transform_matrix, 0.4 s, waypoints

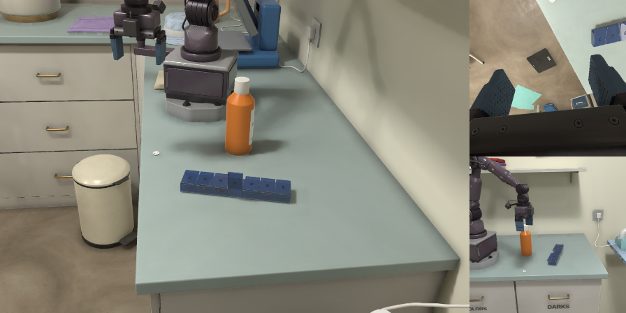R 369 -56 288, 0 0 -100, 0 100 0, 94. Camera 1380 355 652, -85 -14 -51, -19 98 5
matrix: -1.000 0.000 0.000 0.369 0.000 1.000 0.000 -0.056 0.000 0.000 -1.000 0.288; gripper: 0.094

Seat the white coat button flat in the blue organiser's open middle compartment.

matrix: -1.000 0.026 -0.007 0.366 0.026 1.000 0.005 -0.054 0.007 0.004 -1.000 0.279; gripper: 0.071
